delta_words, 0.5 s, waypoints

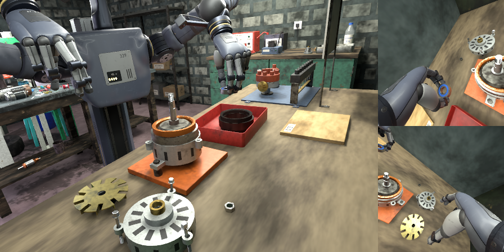R -233 73 436, 0 100 0, 80 0 -60, 94, tips 15 -8 124, 23 101 125, 6 101 125, -10 40 66, -21 39 60. L 90 145 617, 0 100 1, -34 -1 94, 32, tips 15 -22 124, 24 -70 125, 6 -69 125, -10 -42 56, -22 -42 51. Camera 345, -3 37 93, 100 9 0

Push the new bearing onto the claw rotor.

R right 0 open 1t500500500i500501500m500500500r500500499l501500499 L left 116 up 36 near 33 cw 1 close 15t502479495i499511498m500508497r500501501l501500500
